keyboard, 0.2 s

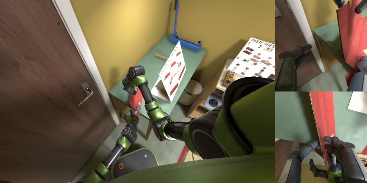R -43 737 470, 14 99 -3, 96 -14 -23, 15, tips 0 -17 146, 12 15 146, -12 16 146. L -91 810 363, -47 35 81, 88 26 40, 120, tips 0 104 126, 12 -33 147, -12 -33 147. Base. Head -20 57. Camera 1660, 0 84 54, 100 0 0

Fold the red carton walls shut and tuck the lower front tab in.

L> z3 thumb 0 1 -1
